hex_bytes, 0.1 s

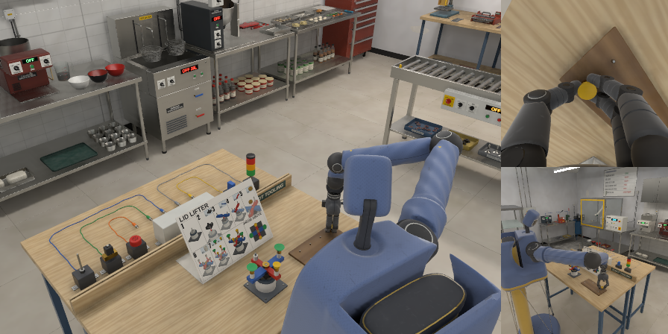R 366 1337 1586, 0 100 0, -7 0 -100, 5, tips 0 -15 176, 15 13 178, -15 12 178. Base. Camera 1372, 0 53 85, 100 1 0

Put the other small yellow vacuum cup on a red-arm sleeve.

7F9806797800800800FFF800800800800800800800800800800800800
